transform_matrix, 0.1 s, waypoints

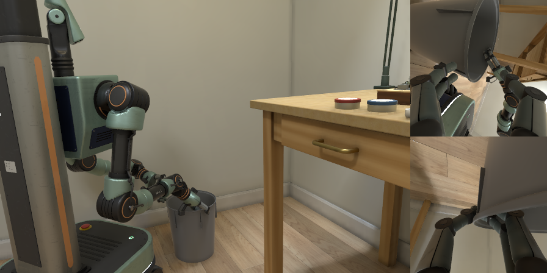R 442 -298 250, 58 -33 -74, 38 92 -11, 0, tips 0 -7 144, 12 10 145, -12 5 146. L 483 -71 298, -16 -90 -40, 4 -41 91, 78, tips 0 48 145, 12 -47 147, -12 -47 147. Camera -653 -830 855, 88 42 -21, 42 -91 -5
right matrix: -0.719 0.377 0.583 0.442 0.215 0.919 -0.330 -0.298 -0.661 -0.112 -0.742 0.250; gripper: 0.000; thumb: 0.000 -0.007 0.144; index: 0.012 0.010 0.145; middle: -0.012 0.005 0.146
left matrix: 0.986 0.041 -0.161 0.483 -0.131 -0.408 -0.904 -0.071 -0.103 0.912 -0.397 0.298; gripper: 0.078; thumb: 0.000 0.048 0.145; index: 0.012 -0.047 0.147; middle: -0.012 -0.047 0.147

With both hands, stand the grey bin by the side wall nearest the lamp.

right matrix: -0.722 0.367 0.586 0.442 0.206 0.923 -0.325 -0.298 -0.661 -0.114 -0.742 0.250; thumb: 0.000 0.022 0.125; index: 0.012 -0.012 0.134; middle: -0.012 -0.020 0.131
left matrix: 0.989 0.047 -0.141 0.484 -0.111 -0.402 -0.909 -0.082 -0.099 0.915 -0.392 0.274; index: 0.012 -0.047 0.146; middle: -0.012 -0.047 0.146
